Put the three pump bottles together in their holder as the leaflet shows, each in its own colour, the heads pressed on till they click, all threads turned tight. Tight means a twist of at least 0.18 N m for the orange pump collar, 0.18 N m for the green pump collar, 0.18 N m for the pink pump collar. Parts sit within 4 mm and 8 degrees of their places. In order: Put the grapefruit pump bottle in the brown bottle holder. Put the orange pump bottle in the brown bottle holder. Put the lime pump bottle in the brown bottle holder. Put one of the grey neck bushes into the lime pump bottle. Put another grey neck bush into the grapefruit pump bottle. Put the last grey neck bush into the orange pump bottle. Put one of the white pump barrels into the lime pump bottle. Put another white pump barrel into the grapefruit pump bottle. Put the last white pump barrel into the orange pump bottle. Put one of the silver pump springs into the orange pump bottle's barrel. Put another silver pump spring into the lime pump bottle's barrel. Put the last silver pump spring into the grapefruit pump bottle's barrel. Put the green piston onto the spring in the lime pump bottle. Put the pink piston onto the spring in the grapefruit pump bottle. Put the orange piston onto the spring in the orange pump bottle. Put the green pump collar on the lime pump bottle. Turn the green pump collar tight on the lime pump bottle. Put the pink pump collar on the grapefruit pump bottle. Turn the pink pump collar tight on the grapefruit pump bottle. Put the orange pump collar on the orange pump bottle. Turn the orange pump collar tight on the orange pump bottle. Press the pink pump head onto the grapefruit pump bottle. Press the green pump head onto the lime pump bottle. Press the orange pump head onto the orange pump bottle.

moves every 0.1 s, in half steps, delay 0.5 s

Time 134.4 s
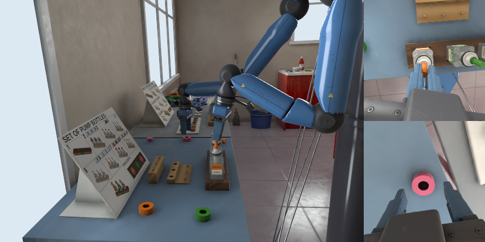C514 R503614614500600500536500593066e574539579 L529582485480598508536500593011e607555449

L502510500
L502510500
L500508500500500500512
L500504500
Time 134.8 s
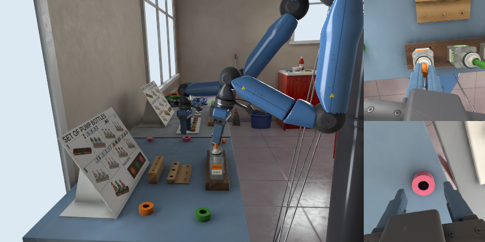C514 R503614614500600500536500593066e574539579 L529584485480598508536500593011e608555449

hold
hold
hold
hold
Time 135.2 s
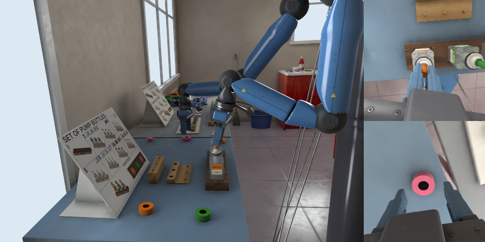C514 R503614614500600500536500593066e574539579 L529586485480598508536500593011e609555448

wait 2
L500488500
L499474496
L496460487502498500500
L492458475502492500540
L484480452501486496540
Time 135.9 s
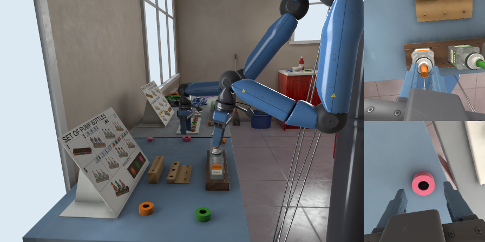C514 R503614614500600500536500593066e574539579 L529587485480598508536500593023e609555448

L478510429500480490540
L474540417500476488540
L471560414498476486533
L471570414498476488500
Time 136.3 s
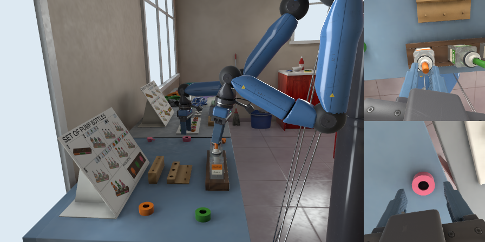C514 R503614614500600500536500593066e574539579 L529581484480598508536500593023e608555449

L473572413496476490500
L473572413496474490500
L473570413496474490500
L474568417496476490500
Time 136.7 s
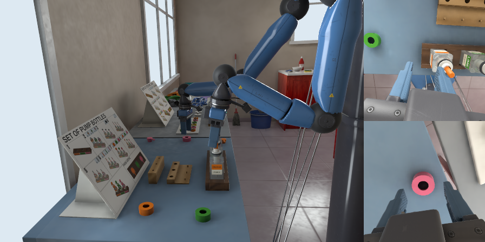C514 R503614614500600500536500593066e574539579 L523585468486599506520497598055e604555450

L477562425497480492500
L483546444497484494500
L488528465495490497500
L495514485
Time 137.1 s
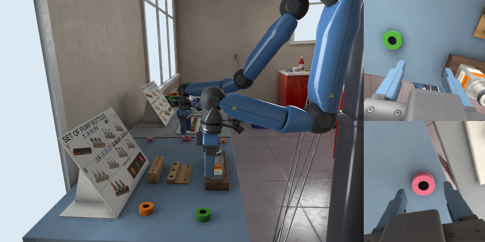C514 R503614614500600500536500593066e574539579 L517600448494600503500497600066e598555448

hold
L502500500500500500500
L500498500
L500500500
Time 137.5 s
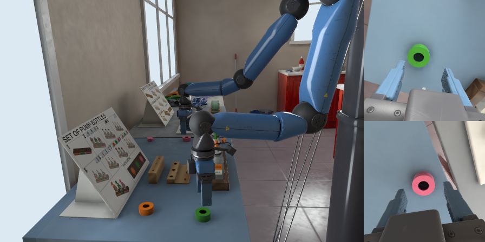C514 R503614614500600500536500593066e574539579 L513612434500600501486499599066e591554446

L500510500
L500522500
L498534498
L500544498500500500465
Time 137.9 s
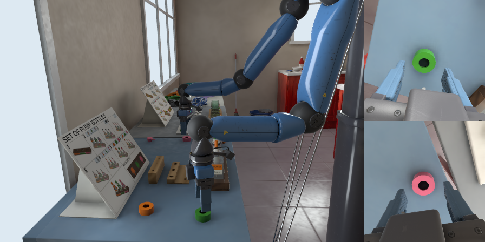C514 R503614614500600500536500593066e574539579 L512613433500600500485500599066e591554446

L500538500
L500526500
L500512500
hold
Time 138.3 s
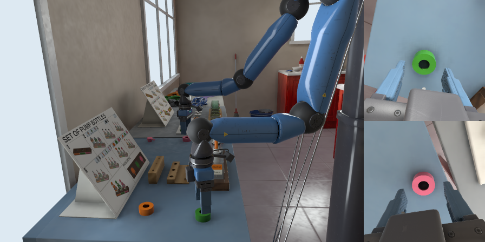C514 R503614614500600500536500593066e574539579 L512616433500600500485500599066e591554446

hold
hold
hold
L504486510500498500500
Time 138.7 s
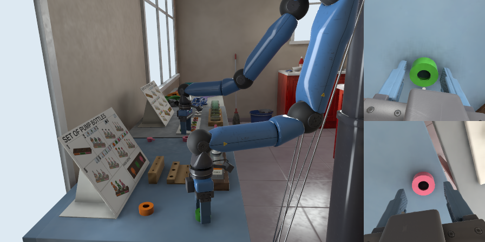C514 R503614614500600500536500593066e574539579 L512624432500600500485500599054e590553446

L506470523500494500500
L512448545500490500500
L517428566500488500500
L521418580500486500500
L522414585502484500500
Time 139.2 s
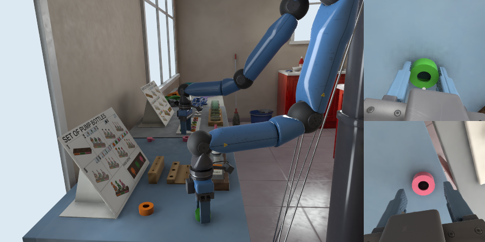C514 R503614614500600500536500593066e574539579 L512624433500600500485500599046e590553446

L520414586502484502500
L520414586503484506500
L522414585506484513500
L523416587510484523500
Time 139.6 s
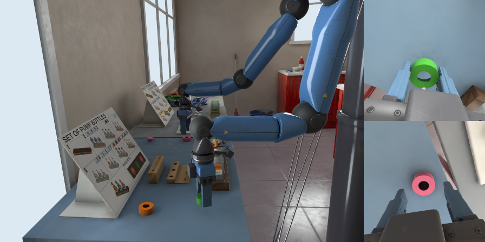C514 R503614614500600500536500593066e574539579 L515611444500600499477500597046e596554449

L526424593514482524500
L527438599517482519500
L526460607516480510500
L525480613514480500500
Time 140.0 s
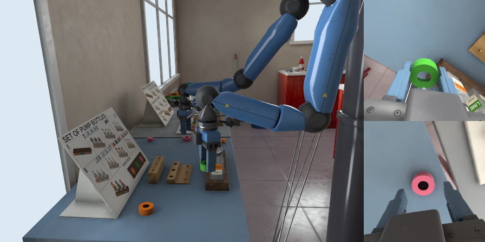C514 R503614614500600500536500593066e574539579 L520592463495600500466498594046e599555451

L525496613513480492500
L523510604508482487500
L517528576499488484500
L512544547493492481500
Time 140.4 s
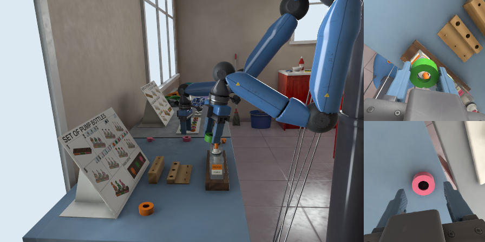C514 R503614614500600500536500593066e574539579 L525577484479597508454483587046e603555451

L506554521489496482500
L501556506487498482500
L500544500490500488500
L500528500495500493500
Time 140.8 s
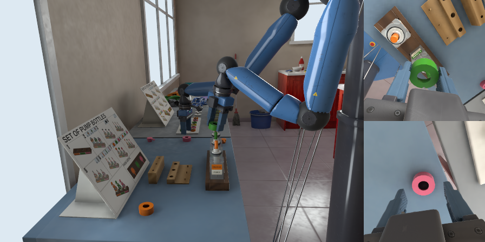C514 R503614614500600500536500593066e574539579 L531577507484598511441481579046e597554458

L500512500497500496500
L500502500
hold
hold
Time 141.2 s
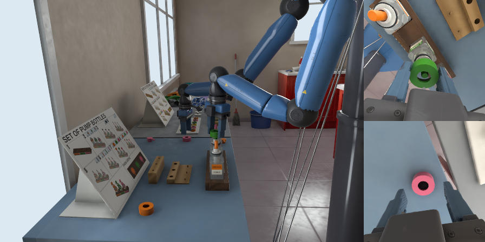C514 R503614614500600500536500593066e574539579 L532589512497600502437497578046e592553462

L502502500
L502506500502500498500
L502508500
L500508500
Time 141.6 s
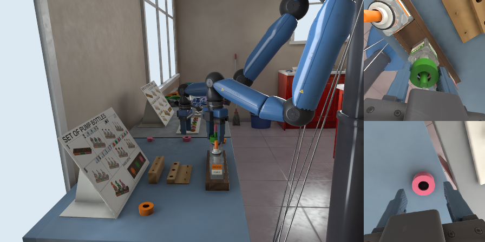C514 R503614614500600500536500593066e574539579 L532591512500600500437500578046e592553463

L500508500
L500506500
L500506500
L502508500
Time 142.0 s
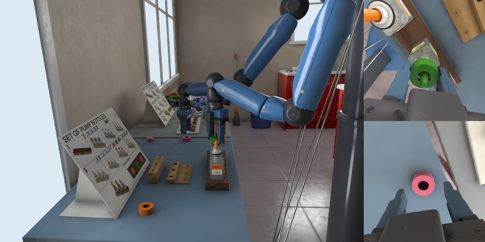C514 R503614614500600500536500593066e574539579 L532592512501600501437500578046e592553462

L502506500
hold
hold
L500500500500544500500
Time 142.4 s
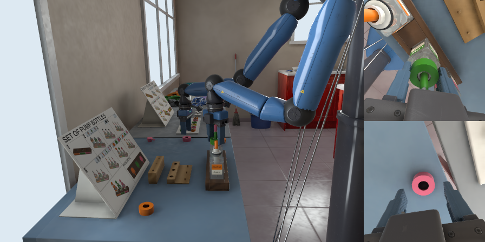C514 R503614614500600500536500593066e574539579 L532594512501600501437500578046e592553462

L500500500500586500500
L500500500502598500500
L500500500502600502500
L500500500502600502500
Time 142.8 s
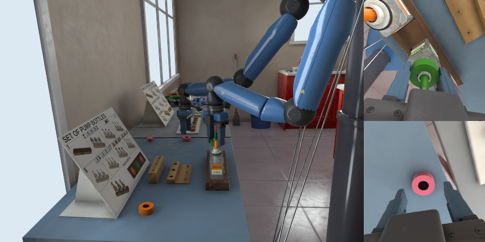C514 R503614614500600500536500593066e574539579 L532595512501600501437500578046e592553462

L500500502502600500500
L500500502502600500500
L500500502502600502500
L500500500502602502500
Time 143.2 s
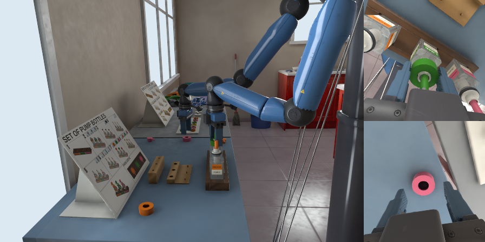C514 R503614614500600500536500593066e574539579 L532595512501600500494500600046e592553462

L500500500502602500500
L500500502502600500500
L500500502502600502500
L500500500502600502500
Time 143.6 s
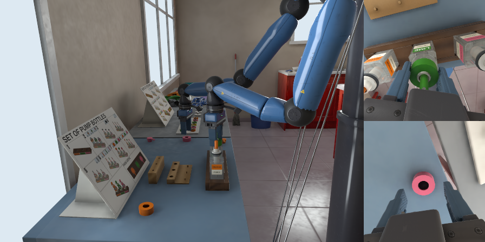C514 R503614614500600500536500593066e574539579 L532595512501600500557499582046e592553462

L500500500502600500500
L500500500502600500500
L500500500502600502500
L500500500502600502500
